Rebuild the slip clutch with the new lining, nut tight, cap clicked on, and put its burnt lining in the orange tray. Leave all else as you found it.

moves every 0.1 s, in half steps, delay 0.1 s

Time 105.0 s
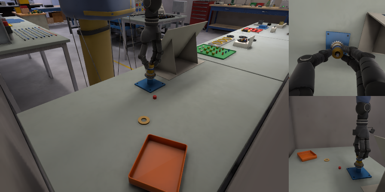C533 R510575436500600500562500579025t500475677i515523678m485523678e558414501

R502496502500398500500e505520507
R502496502500398498500
R502496502500400498500
R502496504500400500500
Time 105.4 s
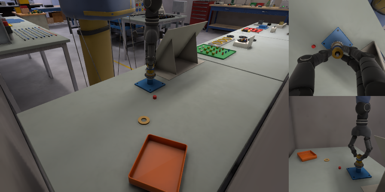C533 R511575435500600500492500600025t500476677i515523678m485523678e559419504

R502496504500398500500e509522513
R502496504500398500500
R501496506500398498500
R501496506500400498500e505520507
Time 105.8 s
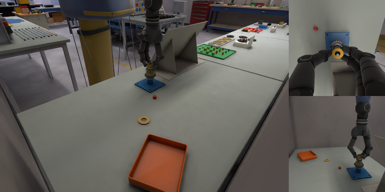C533 R511575435500600500427500568025t500476676i515523678m485523678e561423508

R501496506500402500500
R499496506500402500500e505518509
R499496506500402500500
R499496506500402498500
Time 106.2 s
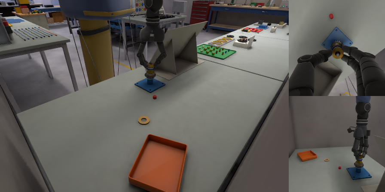C533 R511575436500600500400500502025t500476676i515523678m485523678e562427511

R499496506500402498500e505518507
R497496506500404500500
R497496506502404500500e504516502
R497496506502402500500
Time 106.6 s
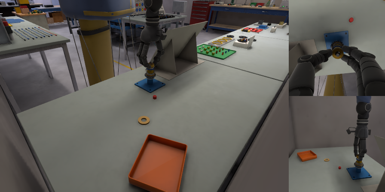C533 R511575436500600499423499436025t500476676i515523678m485524678e563431513

R496496504500402498500
R496496504500402498500e504518502
R496496504500404500500
R496496504500404500500e502516500
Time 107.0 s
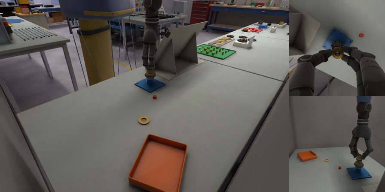C533 R511575437500600500483500401025t500476676i515524678m485524678e564435515

R496496502500402500500
R498496502502402500500e502518498
R498496502502424500500
R498496502500462500500
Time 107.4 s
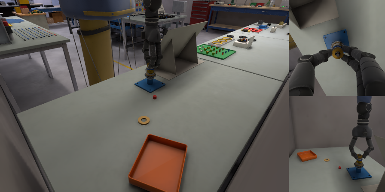C533 R511575437500600500552500414025t500476676i515523678m485524678e565438516

hold
Rt500510497i500492498m500491498
R500496502500500500500t500508498i500493498m500493498
Rt500504499i500497499m500496499
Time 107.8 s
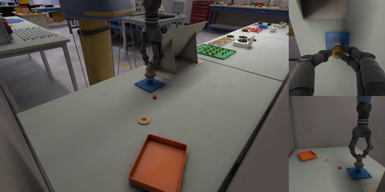C533 R511575437500600500565500424025t500476677i515523678m485524678e565439517

R498496504500502500500t500501500i500501500m500500499
R498496504500506500500t500499500i500502500m500502500
R500496504500508500500t500498499i500503500m500503500
R500496502500528500500t500496499i500503500m500503500e499494492
R500498502500564500500i500503500m500503500
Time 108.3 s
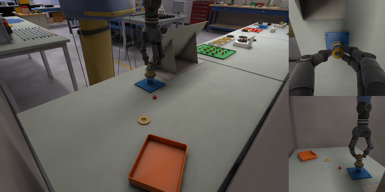C533 R511575437500600500563500422029t500474677i515526678m485526678e565439517

R500498502500588500500e497486488
R502498504500596500500
R502496504500598500500e497482490
R500496504498598500500
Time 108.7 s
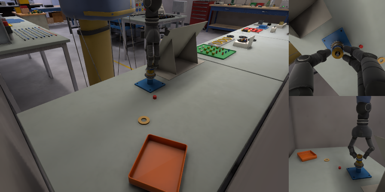C533 R511575437500600500512500401035t500471676i515528678m485529678e564436515

R500496502498598500500t500499501e495484487
R500498502500596500500
R502496500500596500500
R500496500500598500500e497484490
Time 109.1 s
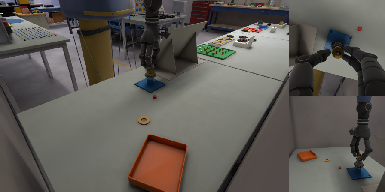C533 R511575437500600500444500417036t500470677i515529678m485529678e564432513

R500496502500598500500
R500498502500596500500e496482485
R500496500500596502500
R498496500498598502500e495484489
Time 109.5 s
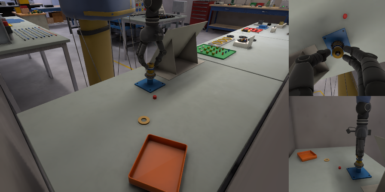C533 R512575436500600500403500474036t500470677i515529678m485529678e563428511

R498498502498598500500
R498498502500598500500
R498496500500600500500e494482481
R498496500500600500500
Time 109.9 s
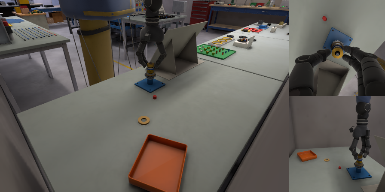C533 R511575436500600500410500544036t500470677i515529678m485529678e562425509

R498496502500600500500e494482483
R496496502500602502500
R498496504498602502500e492482485
R498498504498602500500
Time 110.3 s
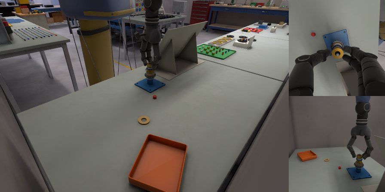C533 R511575435500600500463500593036t500470677i515529678m485529678e560421505

R498498502500600500500
R496498504500600500500e492486481
R498496504500602500500
R498496504500602500500
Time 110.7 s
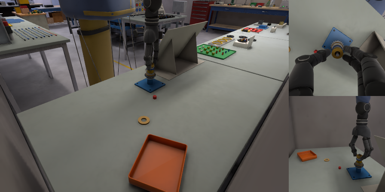C533 R511575436500600500535500594036t500470677i515529678m485529678e558416502

R498496504500602502500e490482481
R497496506500600502500
R498496504500598500500
R497498506500598500500e490486479
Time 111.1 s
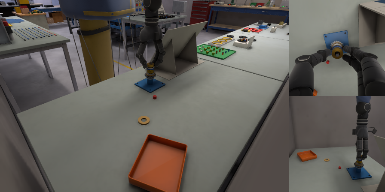C533 R510575436500600500589500545036t500470677i515529678m485529678e556412499

R500498504498598500500
R500496504498596500500
R499496506500576500500e492486485
R500496504500538500500
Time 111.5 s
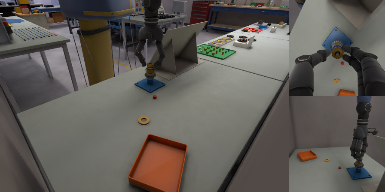C533 R510575436500600500597500475036t500470677i515529678m485529678e555408497

R498498502500510500500
hold
hold
R500496502500498500500t500506500i500495500m500494500
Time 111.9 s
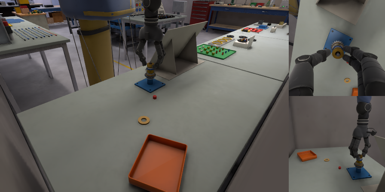C533 R510575436500600500591500459036t500470677i515529678m485529678e554407495

R500496502500496500500
R500496504500492500500t500506500i500495500m500494500
R500498504500484500500i500495500m500499500
R498498502500454500500t500503499i500498499m500497499
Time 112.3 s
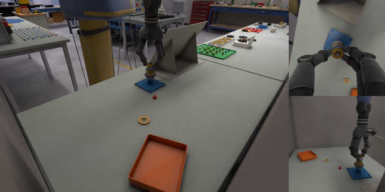C533 R510575436500600500592500462028t500474677i515525678m485525679e554407495

R498498502500422500500t500507497i500495498m500493498
R498498500500406500500t500512496i500492497m500490497e511520509
R500496500500404500500t500513495i500491497m500489496
R500496500500402498500
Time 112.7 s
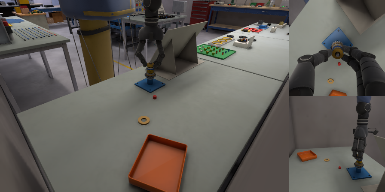C533 R510575436500600500600500509026t500476677i515524678m485524679e555410498

R500496500500400498500e509522507
R502496502500400500500m500490497
R502496502500400500500
R502496502500398500500e509520511
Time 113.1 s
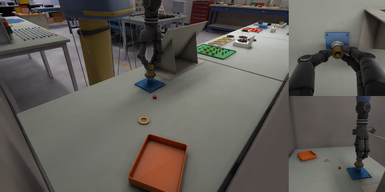C533 R510575436500600500569500573025t500476677i515523678m485524678e557414501

R502496502500398500500
R502496502500398498500
R502496504500398498500
R502496504500398500500e507520511
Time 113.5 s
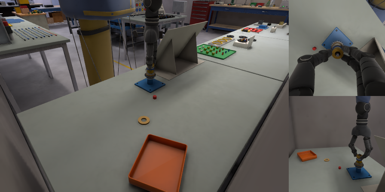C533 R511575435500600500502500600025t500476676i515523678m485524678e559418504

R504496504500398500500
R503496506500398500500
R501496506500400500500e507520513
R501496506500400498500
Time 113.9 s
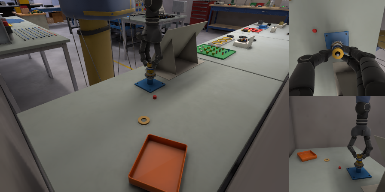C533 R511575435500600500433500574025t500476676i515523678m485524678e561423508

R499496506502400498500
R499496508502402500500e505520507
R499496508500402500500e507518513
R499496508500402500500e505520511
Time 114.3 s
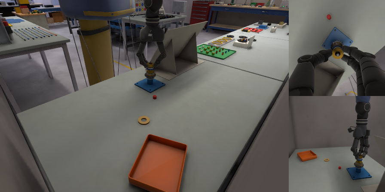C533 R512575436500600500401500511025t500476676i515523678m485524678e562426510

R497496508500402500500e505520509
R497496506500404498500
R497496506500404498500
R497496506502402500500e505520507
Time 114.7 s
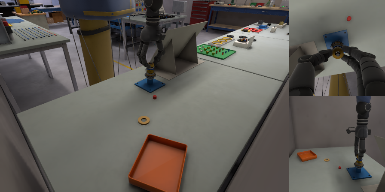C533 R512575436500600499418500443025t500476676i515524678m485524678e563430513

R495496506500402500500
R495496506500402500500e502516502
R496496504500404500500
R496494504502404500500
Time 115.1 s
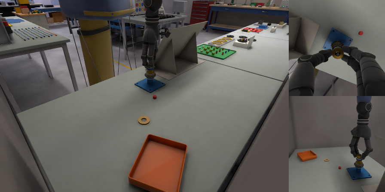C533 R511575437500600499475499403025t500476676i515524678m485524678e564434515

R496494502502402500500e504518500
R496496502500402500500
R496496502500410500500e502516500
R498496502500442500500
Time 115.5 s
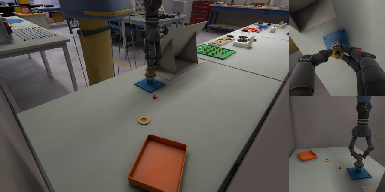C533 R511575437500600500544500410025t500476676i515524678m485524678e565438516

hold
R500496502500496500500t500510497i500492498m500490497
Rt500508498i500494499m500492498
hold
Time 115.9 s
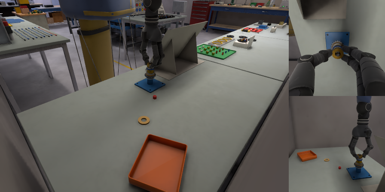C533 R511575437500600500566500424025t500476676i515523678m485524678e565439517

Ri500494498
hold
R498496504500502500500t500505499i500497499m500496499
Rt500501500i500500501m500501500
R498496502500504500500t500498500i500502500m500501500
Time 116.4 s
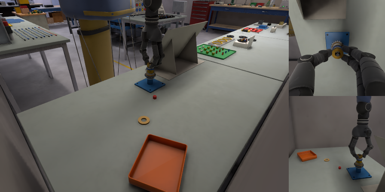C533 R511575437500600500565500424026t500475677i515524678m485524679e565439517

R498496502500508500500t500497500i500503500m500502500
R500496502500530500500t500496500i500504500m500503500
R500498504500564500500t500496500m500504500e500490496
R502498504498588500500i500502500
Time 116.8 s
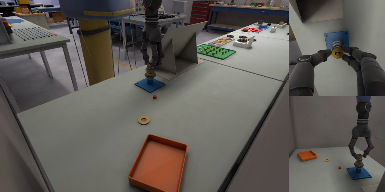C533 R511574437500600500552500415033t500472677i515527678m485527679e565438516

R502496504498596500500m500501499e495484489
R500496504500596500500
R500496502500598500500
R500496500500598500500e497486488
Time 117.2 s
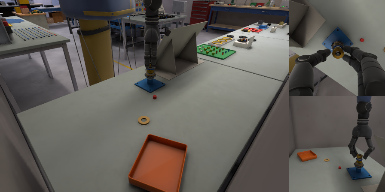C533 R511574437500600500485500401036t500469677i515528678m485529678e564434515

R502496502498596500500t500501499
R502496502498596500500e495482489
R500496502500598500500
R500496500500598500500
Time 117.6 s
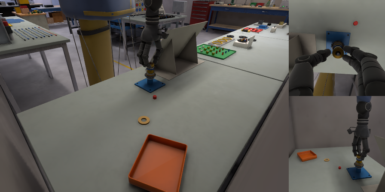C533 R511574437500600500424500435035t500470676i515528678m485529678e563431514

R500498500500596500500e497486488
R500496502498596500500
R498496500498598500500e495480487
R498498502500598502500
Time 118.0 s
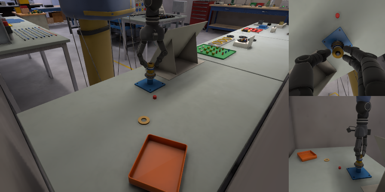C533 R512574436500600500400500500035t500470676i515528678m485529678e562427511

R498496502500598500500
R498496500500600500500e496482485
R498496500500600500500
R498496502500600500500e492480481
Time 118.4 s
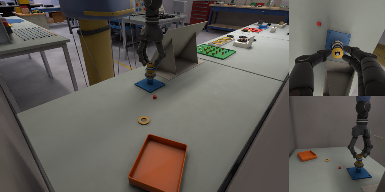C533 R511574436500600500426500567035t500470676i515528678m485529678e561423508

R496496502500602502500
R498496502500602502500e494482485
R498498504498602500500
R496496504498602500500e492482481
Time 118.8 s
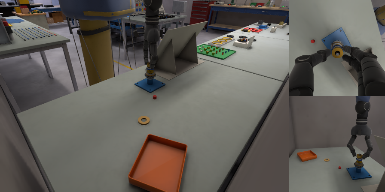C533 R511574435500600500490500599035t500470676i515528678m485529678e560419505

R496496504500600500500
R498496502500600500500
R498498504500602500500e492484483
R497496506500602500500
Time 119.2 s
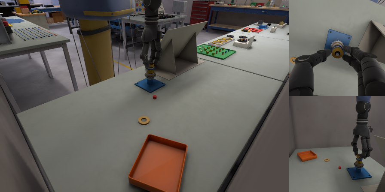C533 R511574436500600500560500580035t500470676i515528678m485529678e558415502

R497496506500600500500e490482481
R500496504500598502500
R498496504500598502500e490482483
R499498506500598500500
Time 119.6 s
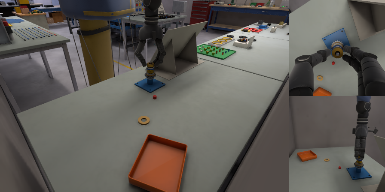C533 R510574436500600500598500520035t500470676i515528678m485529678e556410499

R500496504498596500500
R500496504498576500500
R500496504500538500500
hold
